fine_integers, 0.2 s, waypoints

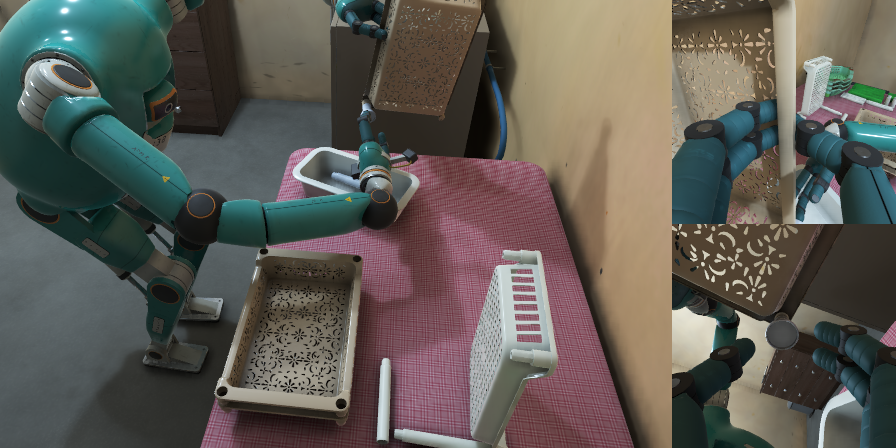R 620 -52 910, -10 99 8, 36 11 -93, 46, tips 0 -32 146, 12 31 147, -12 31 147. L 633 10 1087, 55 -83 -11, -83 -56 2, 0, tips 0 6 144, 12 -8 146, -12 -6 146. Camera 645 -949 1475, -8 73 -68, 99 11 0
61964,-5151,91034,-14496,-3590,-2240,4562,0,-3167,14558,1152,3129,14669,-1151,3080,14659,63293,987,108681,17356,-9101,15387,0,0,618,14440,1152,-758,14613,-1152,-589,14552

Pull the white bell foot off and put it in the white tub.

61082,-2155,91734,-14463,-3624,-1631,4600,0,-3166,14563,1151,3168,14726,-1152,3149,14654,63296,1027,108711,17340,-9115,15412,0,0,-1596,13216,1151,2015,12916,-1151,1656,13211
